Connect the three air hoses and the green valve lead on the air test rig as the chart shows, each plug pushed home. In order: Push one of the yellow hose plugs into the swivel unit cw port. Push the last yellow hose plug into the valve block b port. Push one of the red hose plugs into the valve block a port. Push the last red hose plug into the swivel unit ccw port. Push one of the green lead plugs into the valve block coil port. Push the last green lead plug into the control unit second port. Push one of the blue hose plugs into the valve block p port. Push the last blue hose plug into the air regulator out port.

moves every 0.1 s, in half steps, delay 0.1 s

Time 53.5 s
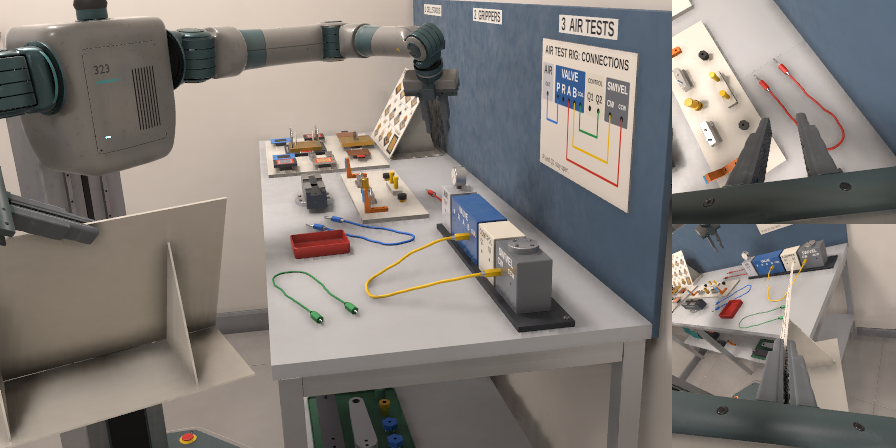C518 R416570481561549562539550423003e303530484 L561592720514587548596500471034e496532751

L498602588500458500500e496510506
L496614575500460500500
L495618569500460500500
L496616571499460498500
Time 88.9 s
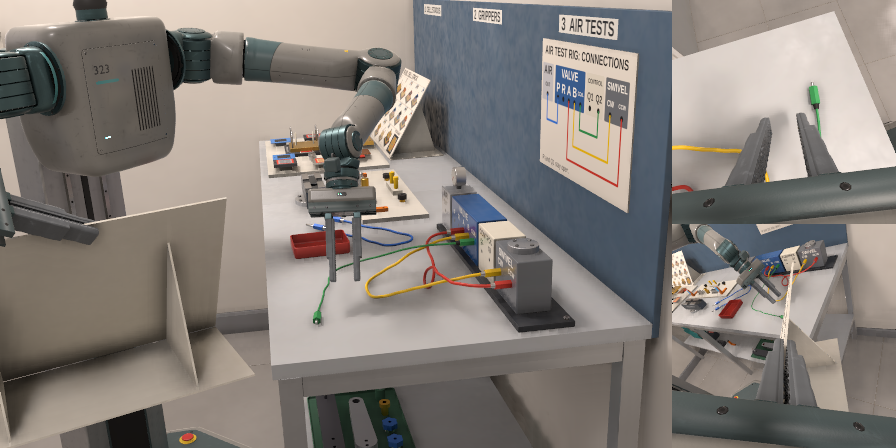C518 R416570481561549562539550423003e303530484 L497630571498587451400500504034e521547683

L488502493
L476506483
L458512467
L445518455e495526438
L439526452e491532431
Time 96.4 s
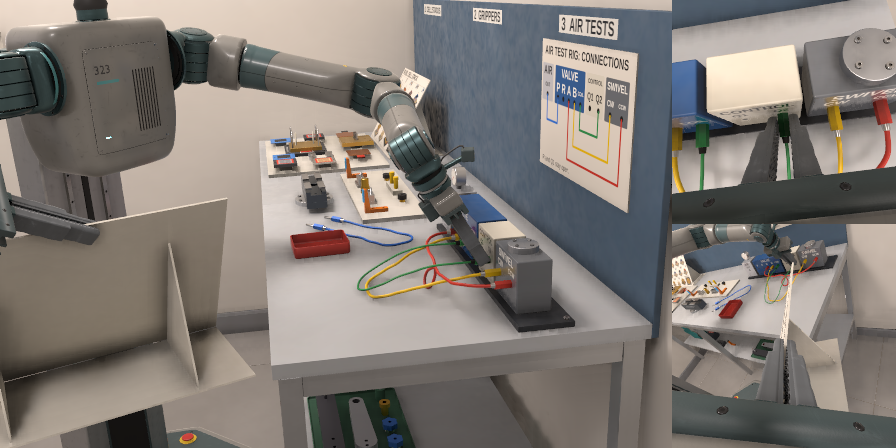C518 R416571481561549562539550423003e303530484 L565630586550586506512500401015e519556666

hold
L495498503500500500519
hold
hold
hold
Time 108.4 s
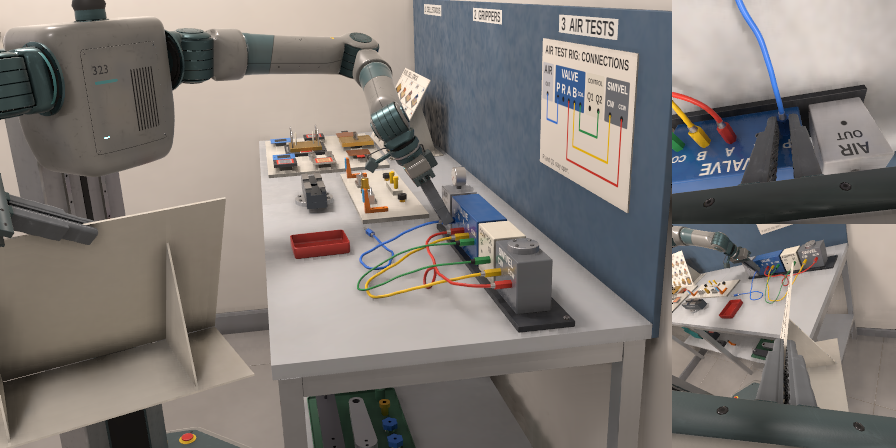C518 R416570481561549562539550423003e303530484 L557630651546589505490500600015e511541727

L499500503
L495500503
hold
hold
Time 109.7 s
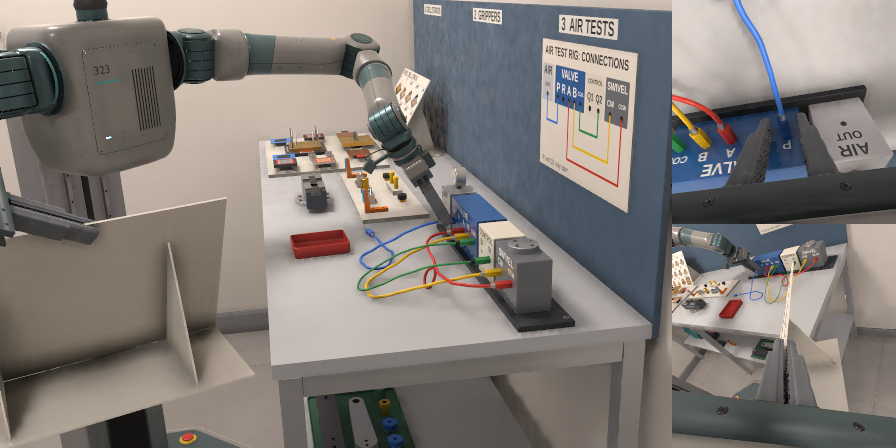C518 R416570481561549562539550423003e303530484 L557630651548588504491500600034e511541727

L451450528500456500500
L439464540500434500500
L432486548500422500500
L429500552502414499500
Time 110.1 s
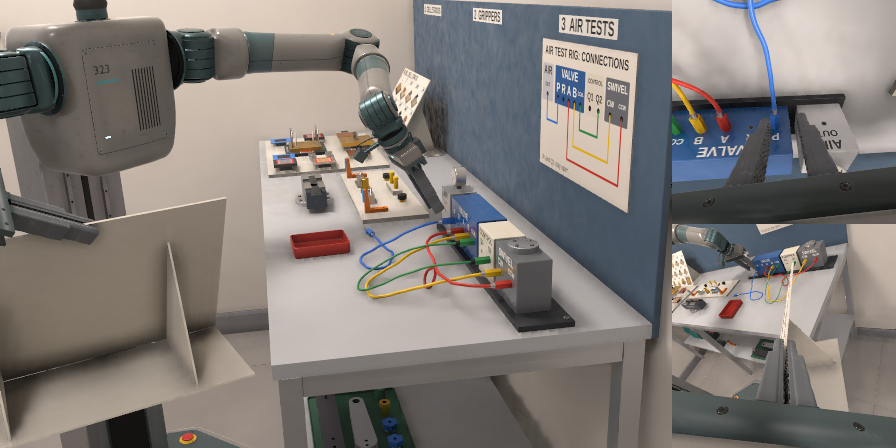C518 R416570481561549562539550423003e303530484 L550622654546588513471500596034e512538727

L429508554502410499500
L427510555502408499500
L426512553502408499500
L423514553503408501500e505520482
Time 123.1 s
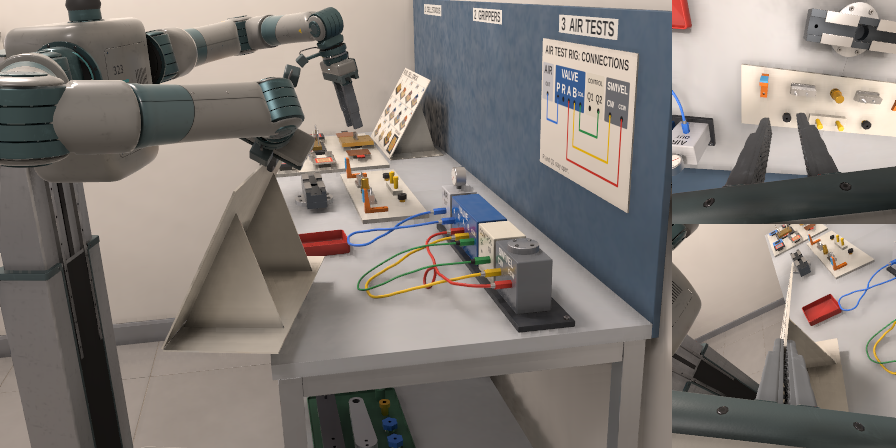C518 R471570569480549585586550491003e424528457 L503586729522597510457500590034e419526778

B507483558
B506486549
B504489539
B503491528
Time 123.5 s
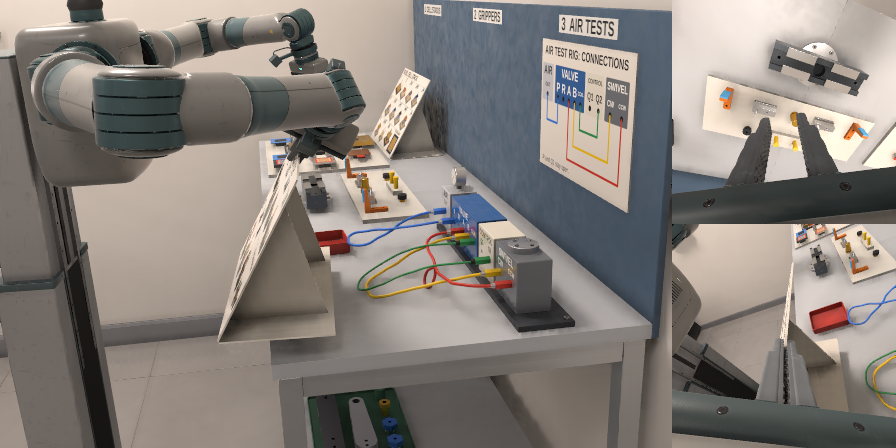C518 R480570580466549580586550505003e450528461 L485586743520597514443500582034e396526777

B502495516
hold
hold
hold
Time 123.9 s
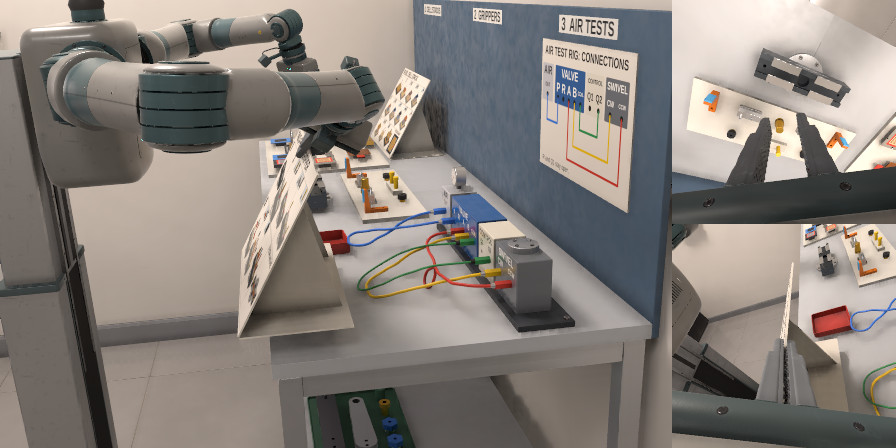C518 R482570583463549579586550509003e455528462 L480586746519597515439500580034e392527777

hold
hold
hold
R500514500
R504532505
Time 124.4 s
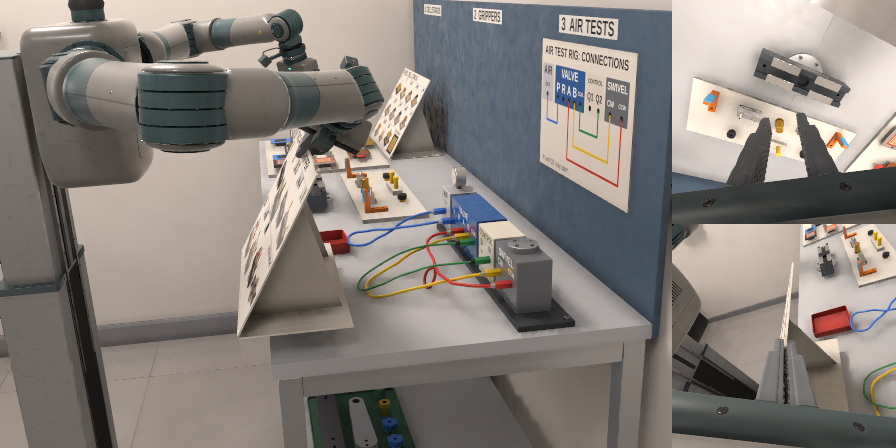C518 R482570583463549579586550509003e455528462 L480586746519597515439500580034e393526777

R510554506
R517564507499498503500
R529554510
R544536512
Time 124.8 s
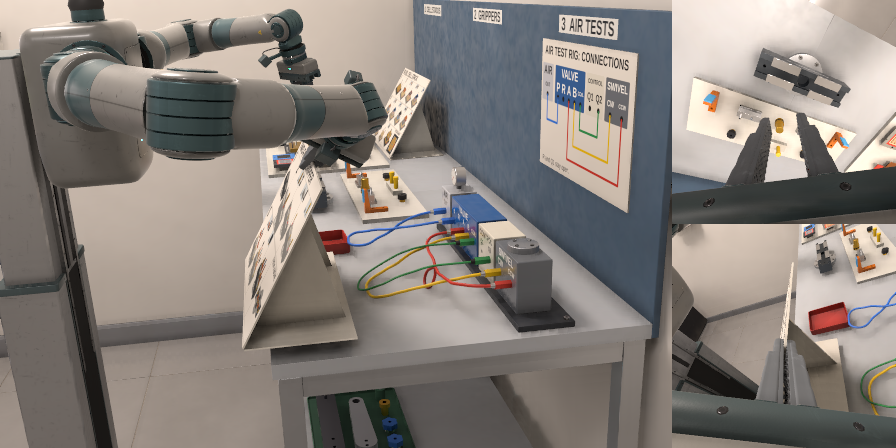C518 R483578584463549579586550509003e457531464 L480586746519597515439500580034e393526777

R553516512
R557504512e541502534
R557500512e542496536
R558498514
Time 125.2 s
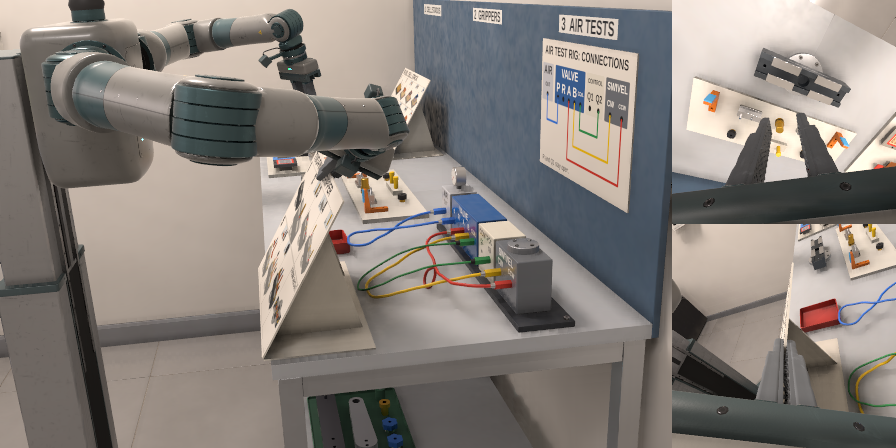C518 R493582586462549578586551510003e465533470 L480586746519597515439500580034e393526777

R560498513
R562498513
R562498513
R562500513
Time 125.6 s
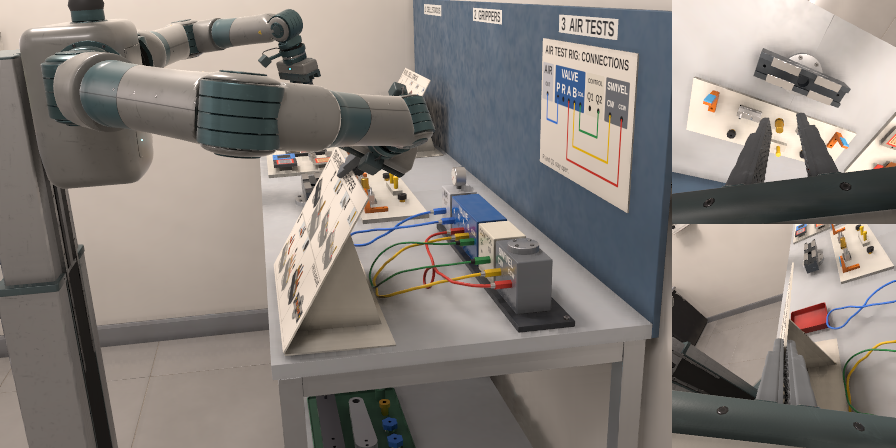C518 R501582588461549578585552510003e470533475 L480586746519597515439500580034e393527777

R560500513
R560500513
R560500513
R560500513
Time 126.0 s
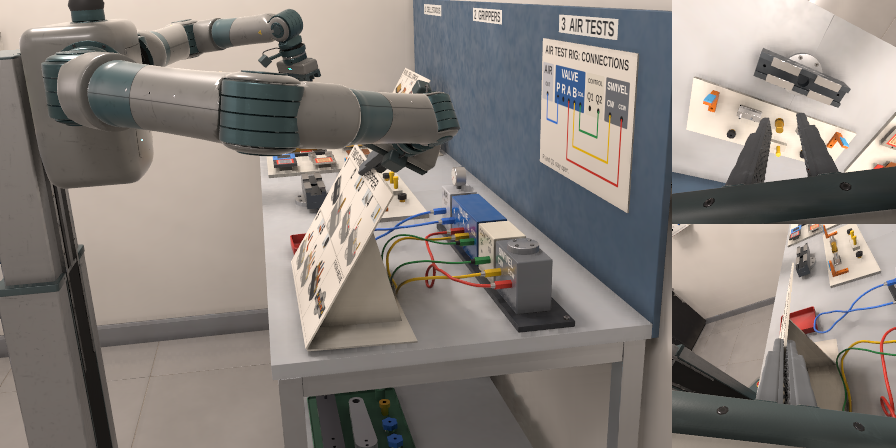C518 R511582591461549578585552510003e475534481 L480586746519597515439500580034e393527777

R562500513e535498545
R562500513
R562500513
R560500513
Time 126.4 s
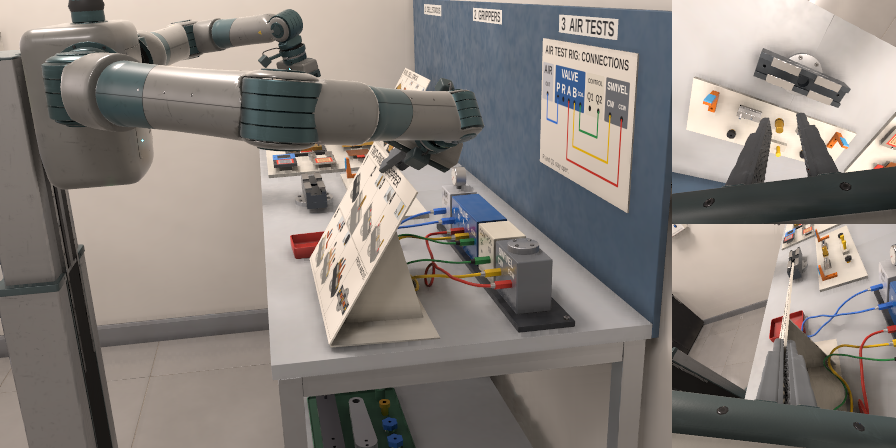C518 R523582593461549578585552510003e483534490 L480586746519597515439500580034e393527777

R560500513
R558500514
R553500512
R546500509
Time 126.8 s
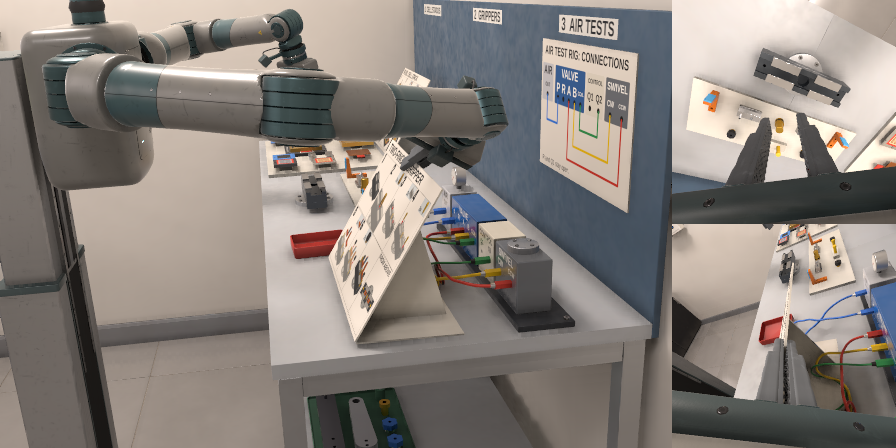C518 R532582595461549578585552510003e487535497 L480586746519597515439500580034e393527777

R531500505
hold
hold
hold
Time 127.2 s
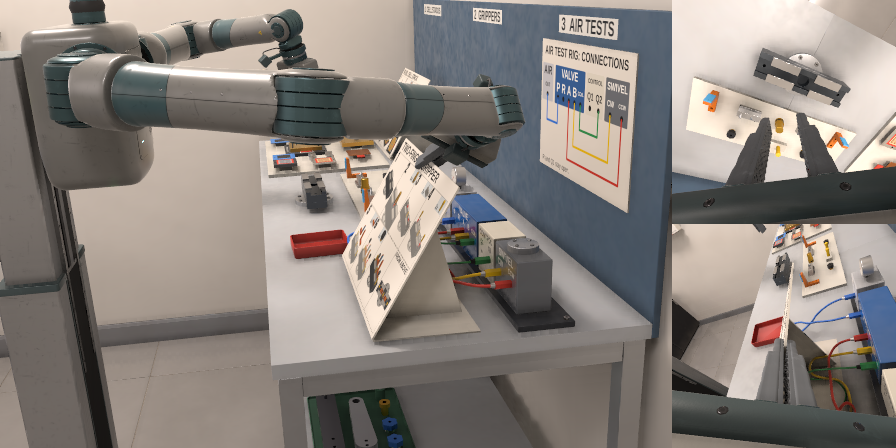C518 R538582597462549578585551510003e490536502 L480586746519597514439500580034e393527777

R499498498499500498500
hold
R499500498500500496540
R497500499501500497540
R497498499499500498537
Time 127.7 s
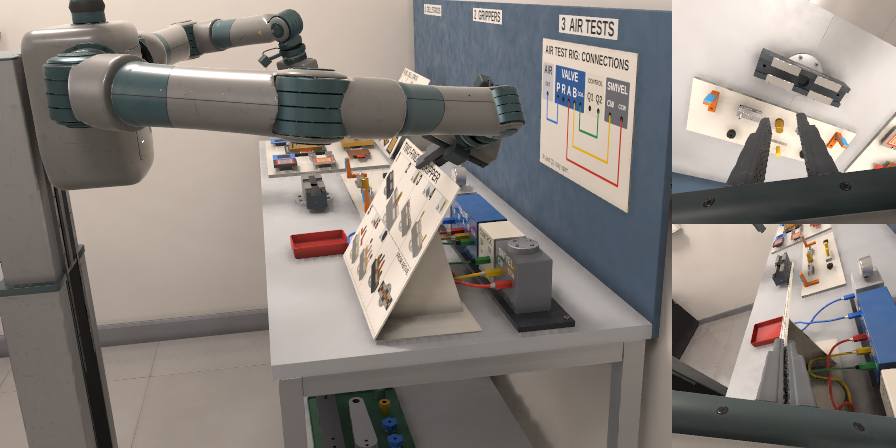C518 R538583597462549578586550510029e490536502 L480586746519597514439500580034e392527777

hold
hold
hold
hold
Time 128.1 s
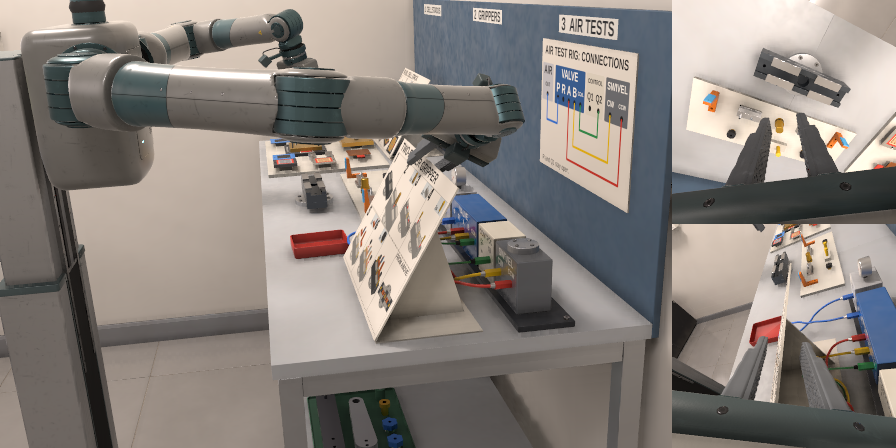C518 R538583597462550578586550510043e490536502 L480586746519597514439500580034e392527777

hold
R502490499
R511474499
R525450501
R541426502501500497500
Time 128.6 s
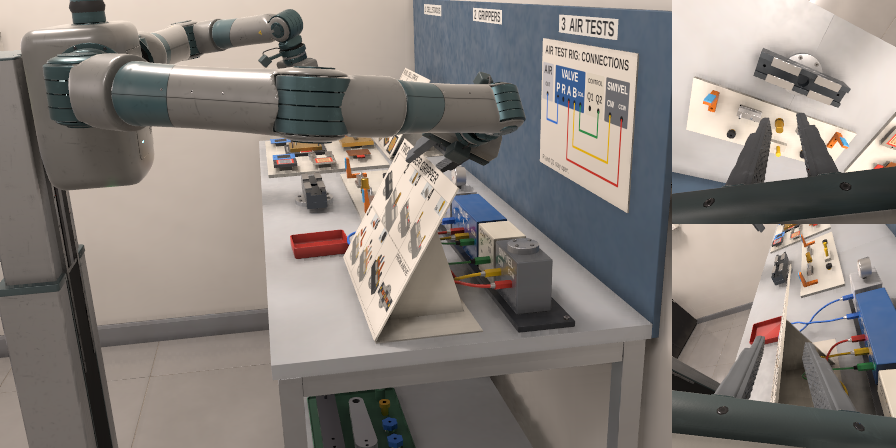C518 R539581597462550578586550510050e490535503 L480586746519597515439500580034e392527777

R539412488497498493500
R526406461491494486500
R503410428483492479500
R482418398478488473500e468420451
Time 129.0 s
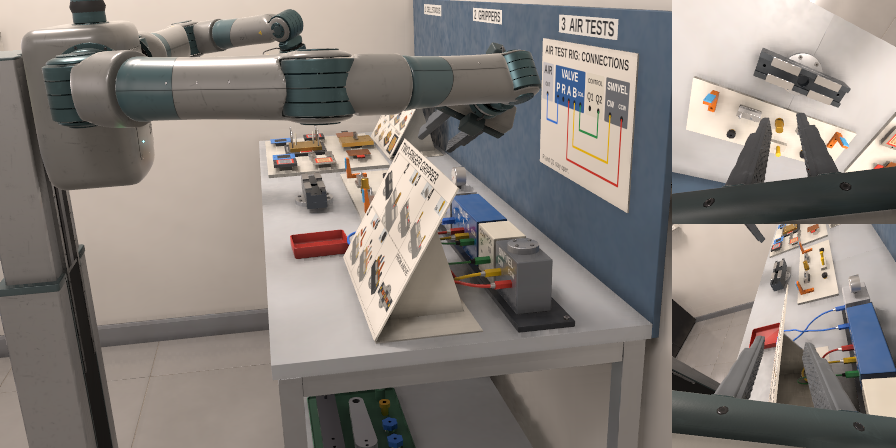C518 R545569595463552577587548510050e492529507 L480586746519597514439500580034e392527777

R469430384475488467500e457418434
R463440382474488468500e452428432
R468450400478490473500e454442442
R476462423482492480500e463454460
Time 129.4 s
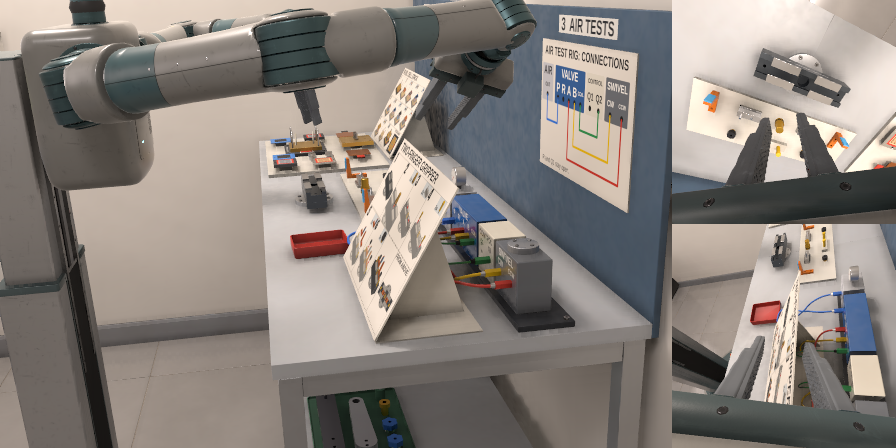C518 R542557578469567567594534510050e485516497 L480586746519597514439500580034e392527777

R482474449488494488500e478472477
hold
hold
R496498495499500498500
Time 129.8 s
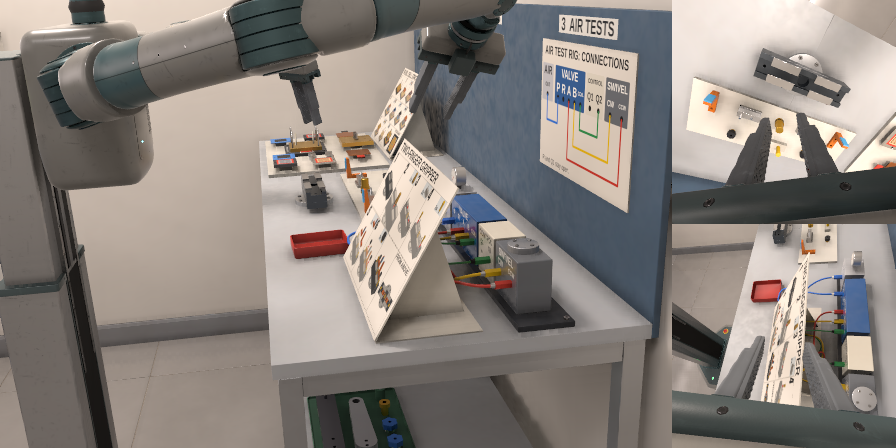C518 R539552568473575560596526511050e480510490 L480586746519597514439500580034e392527777

hold
R497498499
R497498499500500500500
hold
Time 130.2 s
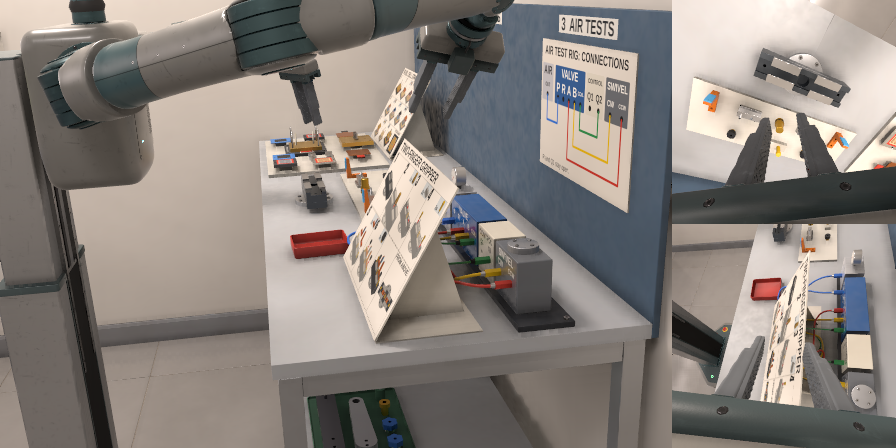C518 R538552568474576560596525511050e480509490 L480586746519597515439500580034e392527777

hold
hold
hold
hold
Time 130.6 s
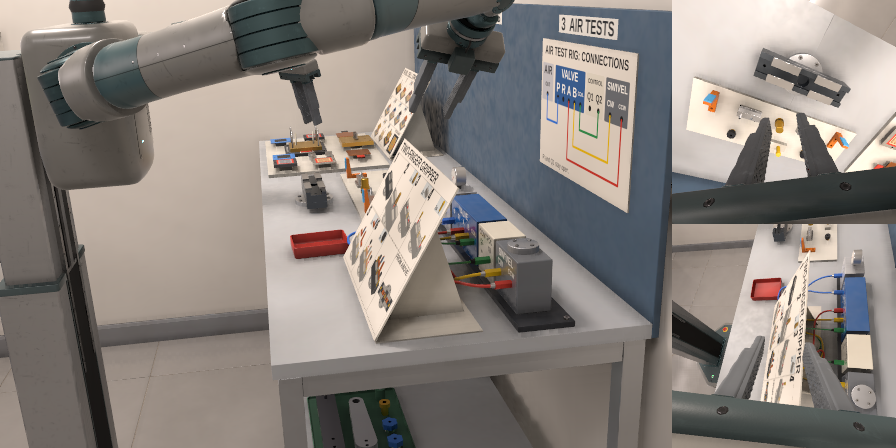C518 R538552568473576560596525511050e480509490 L480586746519597515439500580034e392527777

hold
hold
hold
hold
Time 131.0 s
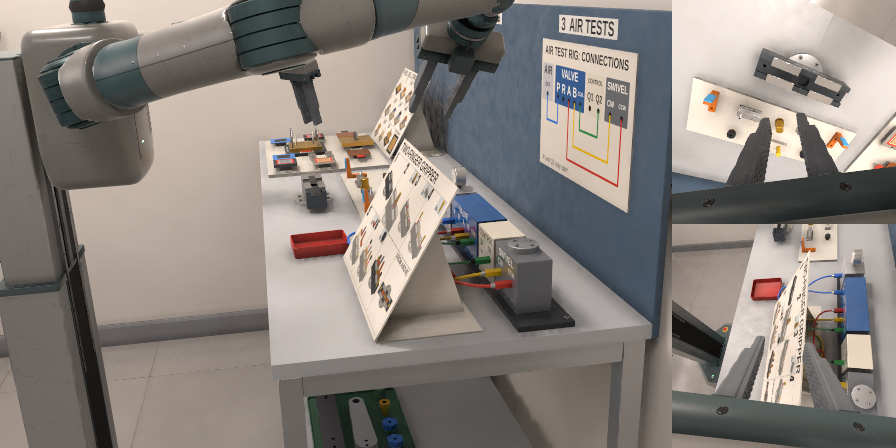C518 R538552568473576560596525511050e480509490 L480586746519597515439500580034e392527777

done
